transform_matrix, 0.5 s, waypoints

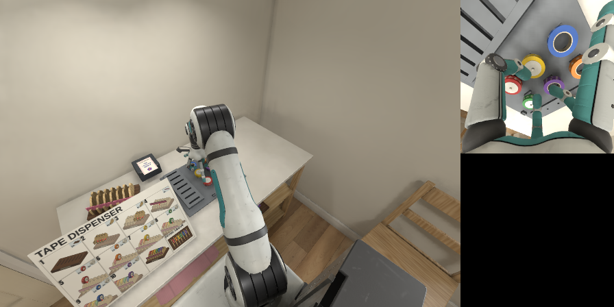R 637 -226 851, 0 -1 -100, -14 -99 0, 42, tips 0 -29 132, 112 -36 130, 18 24 133, -17 23 133, -107 -35 134. Base. Camera 4 130 1599, 54 -50 -68, -67 -74 0
matrix: 0.991 -0.137 0.003 0.637 -0.137 -0.991 -0.005 -0.226 0.003 0.005 -1.000 0.851; gripper: 0.042; thumb: 0.000 -0.029 0.132; index: 0.112 -0.036 0.130; middle: 0.018 0.024 0.133; ring: -0.017 0.023 0.133; little: -0.107 -0.035 0.134
base: 0.000 0.000 0.000

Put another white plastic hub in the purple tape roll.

matrix: 0.744 -0.668 -0.003 0.641 -0.668 -0.744 0.001 -0.355 -0.003 0.001 -1.000 0.854; gripper: 0.043; index: 0.113 -0.037 0.129; ring: -0.017 0.023 0.132; little: -0.112 -0.036 0.130
